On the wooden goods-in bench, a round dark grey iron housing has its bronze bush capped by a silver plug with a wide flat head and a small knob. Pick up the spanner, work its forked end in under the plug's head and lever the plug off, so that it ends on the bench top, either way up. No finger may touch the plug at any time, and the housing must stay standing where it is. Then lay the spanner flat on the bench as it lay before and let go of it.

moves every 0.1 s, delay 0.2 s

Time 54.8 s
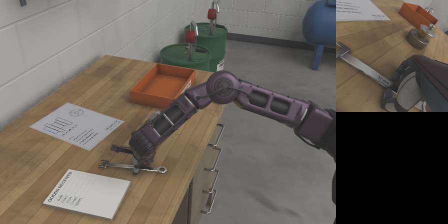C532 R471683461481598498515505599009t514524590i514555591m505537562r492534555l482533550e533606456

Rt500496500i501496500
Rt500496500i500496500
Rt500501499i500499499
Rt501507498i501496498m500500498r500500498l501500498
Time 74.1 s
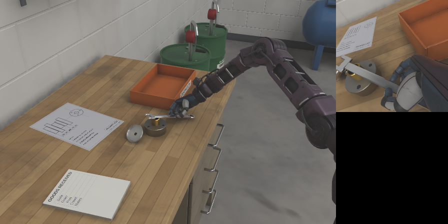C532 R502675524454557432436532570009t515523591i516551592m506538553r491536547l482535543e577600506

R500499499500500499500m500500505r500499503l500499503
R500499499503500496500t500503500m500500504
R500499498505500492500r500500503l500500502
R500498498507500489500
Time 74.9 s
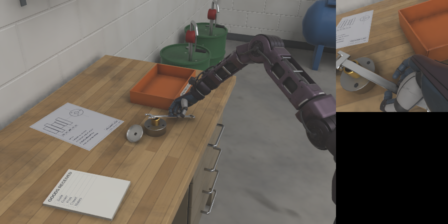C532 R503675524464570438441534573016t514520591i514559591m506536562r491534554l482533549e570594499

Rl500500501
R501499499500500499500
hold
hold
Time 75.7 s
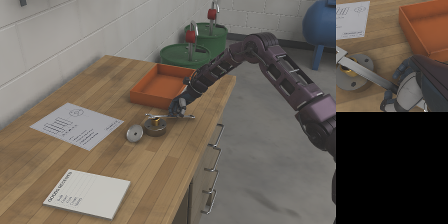C532 R503675525470575441444536575015t514520591i514559591m506536562r491534556l482533550e566592496

R501499495518507506500
R500500495518507506500e546520531
R500501495518507507500e541531530
R498500495519507507500e529532523
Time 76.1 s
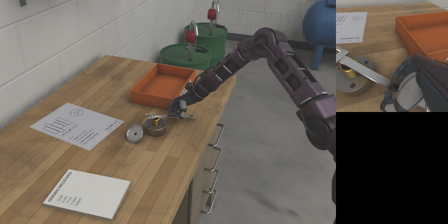C532 R502675524460582458447518583015t514520591i514559591m506536562r491534556l482533550e576591501

R497499495519507508500
R496499496519507507500
R496500497519508508500
R497500498518508508500
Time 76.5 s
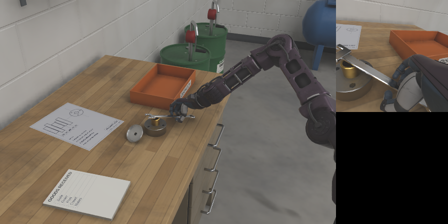C532 R501675523449585486456488589015t514520591i514559591m506536562r491534556l482533550e589604511

R497499497518507508500
R497498498518507507500
R496498498519507507500
R496498499519508508500
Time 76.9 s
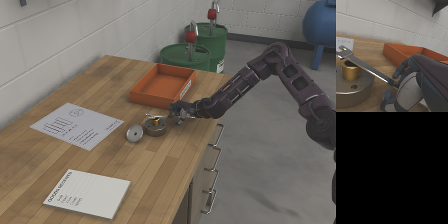C532 R500675523440579512467462587015t514520591i514559591m506536562r491534556l482533550e586611512

R497498500518508507500
R500498503513506505500e493523501
R501499503508504503500e505526505
R499499499504501502500e509528506
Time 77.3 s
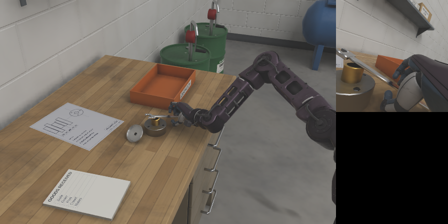C532 R498674524435567536480440577015t514520591i514559591m506536562r491534556l482533550e580619512

R498500497e508523504
R498500497501500501500
hold
R500499498
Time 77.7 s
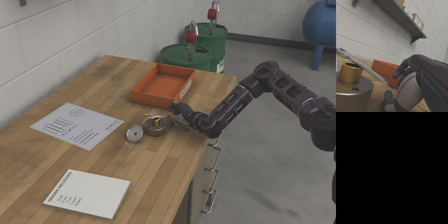C532 R498674525434564541483435574015t514520591i514559591m506536562r491534556l482533550e583626513

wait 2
Rt500501500i500499501
R500499500t501505500i501496501
R500497501i501495500
R500497501i501495500
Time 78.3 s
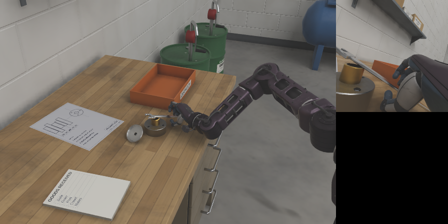C532 R498674524434563541484435574015t514520591i514559592m506536562r491534556l482533550e583627513

R500497501i500495500
R499497501t499497500i500495500
R499497502i500495500
R500498501t500497500i501495500
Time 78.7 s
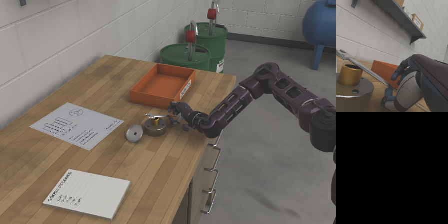C532 R498673525434563541483435574008t515524591i515553592m506536562r491534556l482533550e584627514

Ri501495500
Ri501495500
Ri501495500
Rt500503499i500498499
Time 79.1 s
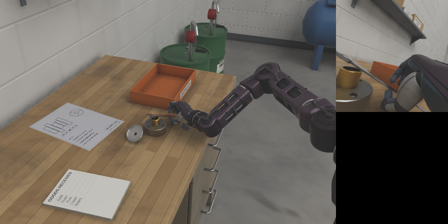C532 R497672526434563541484435574008t514521591i516548592m506536562r491534556l482533550e584627514

Rt501508497i501495496m500500498r500500498l500500498
Rt500505500i500499500m499500500r501500500l501500500
Rt500502499i500497499
Rt500505498i501493497m500500499r500500498l500500499
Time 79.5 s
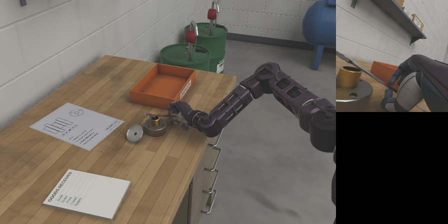C532 R497672526434563541484435574004t514524590i516543591m506536562r491534555l482533550e584627514

Rt501510495i502489492m500500497l500500498
hold
Rt501512495i502489492m500500497r500500498l501500498
Ri502488492m500500497r500500498
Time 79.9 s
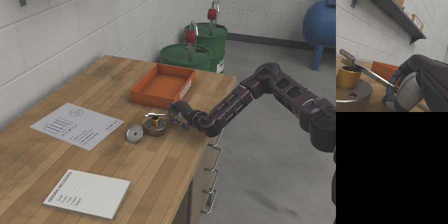C532 R498672526434563541484435574000t515527589i516540590m505536560r492534554l482533548e584627514

Rr500500498l501500498
Rm500500497r500500498l500500498
hold
Rt501512494i502488490m500500498r500500498l500500498
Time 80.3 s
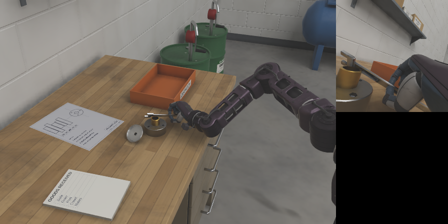C532 R497672526434563541484435574000t515527590i517540591m505536555r492534551l483533545e584627514

hold
R500497499499500500500
R500493498495499498500m500501499r500501498l500501499
R500487496491498497500
R501483491487496495500
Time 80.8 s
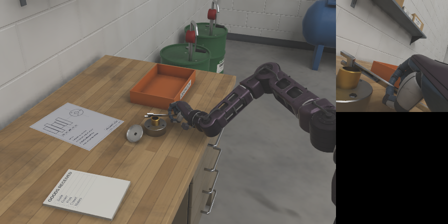C532 R497672526435565539483437576000t515527590i517540591m505536554r492534549l482533544e585626514

R502481485484495494500
R501483477483494493500
R499487471483494493500
R496492466483495493500i503488490m500501499r499501499l500501500
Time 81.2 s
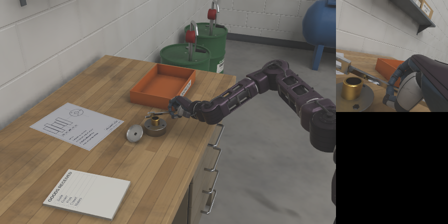C532 R498666522438574524475452584000t514528590i517540591m505537553r492535548l482534543e590625515

R493495462482497493500
R490498460483500491500
R490501463486503491500
R491502471490504493500
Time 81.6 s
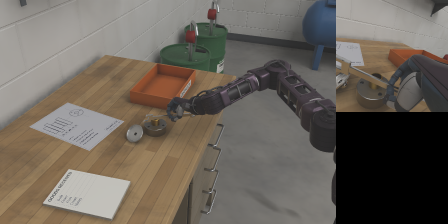C532 R496664506446584500467479592000t514527590i516540591m505538552r491535547l482535543e588625515

R492501479493503495500
R493500483494503496500
R494500484494503496500
R493502484494503496500
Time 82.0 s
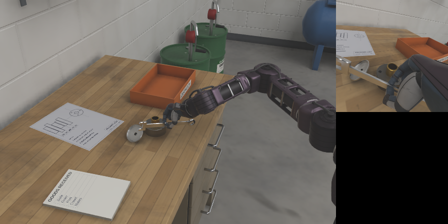C532 R493665496453588492470493595000t514527590i516540591m505538552r491535547l482535543e579626512

R492503483494503496500
R492502484495503497500e483489491
R492502484495503497500e483490491
R492502484494503497500e485486491
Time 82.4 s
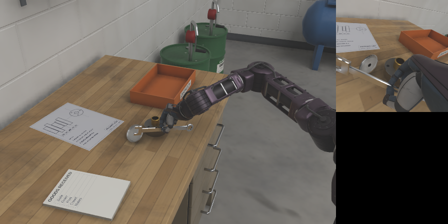C532 R490666491457589487474501596000t514527590i516540591m505538552r491535547l482535543e574624510

R491502484493503497500e483486489
R488502481492504496500e480479485
R485504478491505496500e475473479
R483506475490505496500e474468474
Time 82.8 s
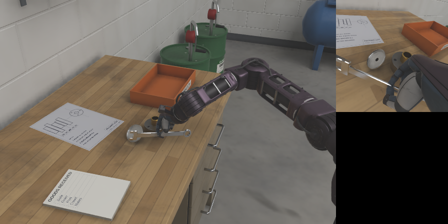C532 R486668484461590481480512597000t514527590i516540591m505538552r491535547l482535543e566617505

R481507474488506495500e472469469
R477509471486507495500
R475511471484508495500t503512495i503488489r500501500
R475512473483509495500
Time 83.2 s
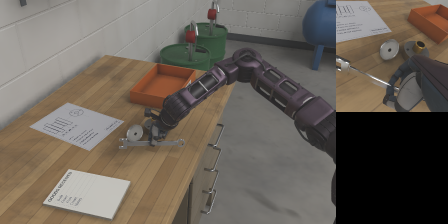C532 R479671473465589470489528595000t514528590i516540591m505538552r491535547l482535543e554605493

R478511479485509496500
R482509484487508497500
R486509488491507498500
R488509490495507499500
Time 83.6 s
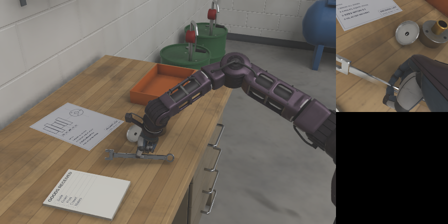C532 R470676464466584457502547588000t514528590i516540591m505538552r491536547l482535543e545607483

R491509491498505500500
R493508493
R497505496
hold
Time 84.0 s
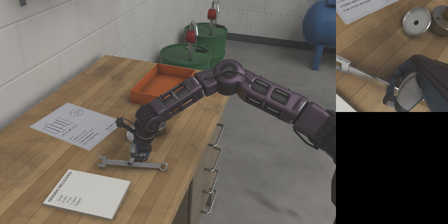C532 R465680460464582455509551585000t514528590i516540591m505538552r491536547l482535543e541609477

hold
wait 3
R502498500
R502498501
hold
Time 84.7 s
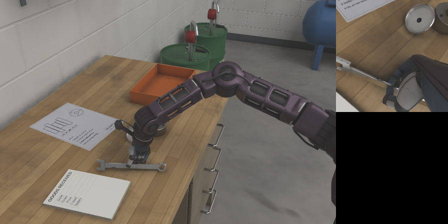C532 R465681460464582455509551586000t514528590i516540591m505538552r491536547l482535543e540610477

hold
hold
R502499499500504500500
R502499498500508500500
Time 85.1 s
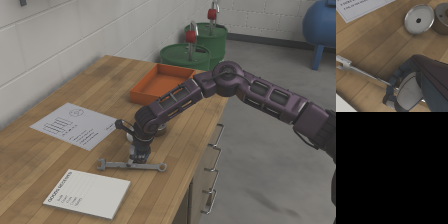C532 R465681460464582455509551586000t514528590i516540591m505538552r491536547l482535543e540610477

R502500498501509500500
R501500498501507500500t502509496i503490491
R501500500500504500500t501503499i501496497
Rt500499500i500501500
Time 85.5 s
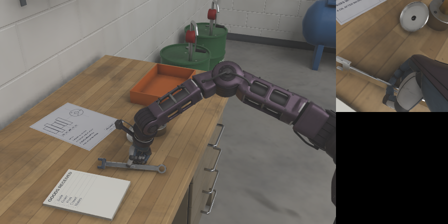C532 R465681460460582459518550584000t514527590i516540591m505538552r491536547l482535543e540609475

R502498501t500497500i500503501
R502497501t500494501i500505501
R502496501t499487500i498520500m500499504r500498502l500500501
R502496501t499491500i497521498m500499505r500499503l500498505
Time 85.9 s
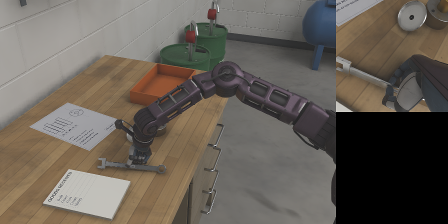C532 R465681460459582460519551584004t514525590i516543592m505538552r491536547l482535543e540609476

R502496502t500498500i498514499r500498506l500499503
R502496503t500503500m500500505
R501496503m500500505r500500502l501499502
R501496502i500499500r500500502l501499503
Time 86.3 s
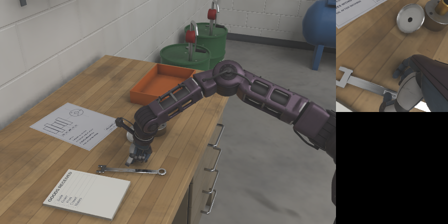C532 R465679461459582460519551584018t514518591i514561591m505537558r491534552l481534547e540608476

R501495502i500498500
R502494502m500500501
R502490501r500500502l500500501
R502483500r500500501
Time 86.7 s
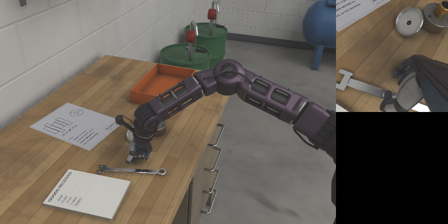C532 R465678462459582460519551584016t514520591i514560591m505537562r491534554l482533549e541608477

R504467498
R507453497
R513445495e515470502
R518448493e518464499
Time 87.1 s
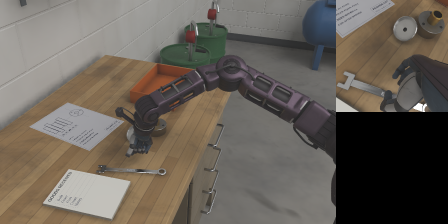C532 R466666462459582460519551584016t514520591i514559591m505537562r491534555l482533550e544603479

R521457493e519464497
R521467493e517472499
R514482496
R506493498
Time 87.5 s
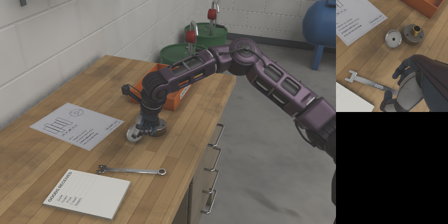C532 R473650460459582459519551584016t514520591i514559591m505537562r491534555l482533550e549593478

hold
hold
hold
hold
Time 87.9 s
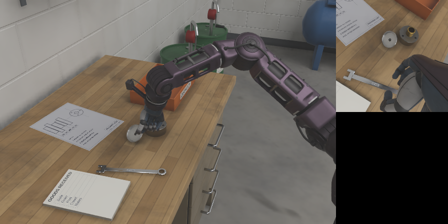C532 R475648460459582460519551584016t514520591i514559591m505537562r491534555l482533550e552589479

R501499499
R501499498
hold
hold
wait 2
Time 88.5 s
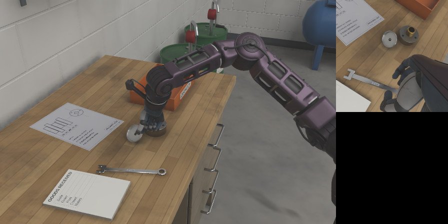C532 R475647459459582460519551584016t514520591i514559591m505537562r491534555l482533550e552589478

hold
hold
hold
hold
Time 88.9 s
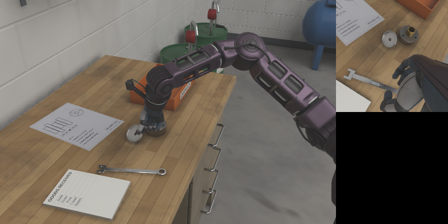C532 R475647459459582459519551584016t514520591i514559591m505537562r491534555l482533550e552589478

hold
hold
hold
hold
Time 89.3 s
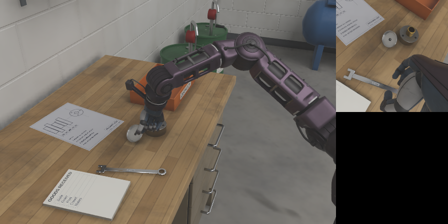C532 R475647459459582459519551584016t514520591i514559591m505537562r491534555l482533550e552589478

done
